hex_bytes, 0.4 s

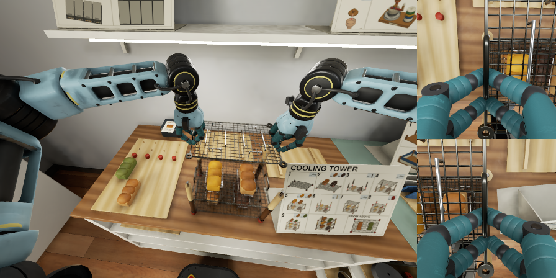R 235 329 316, 2 99 14, 99 0 -10, 0, tips 18 -3 130, 19 1 128, -19 6 130, -19 -5 130. L -54 329 348, 2 99 15, 99 -1 -11, 0, tips 18 2 129, 19 -3 129, -19 -5 130, -19 6 130. Base. Head 6 44. Camera 1514, 0 70 72, 100 0 0

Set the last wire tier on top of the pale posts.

6ED80C887800800800FFF8008008008008008008008008008008008006EA80F88D800800800FEA800800800800800800800800800800800800800800800800800
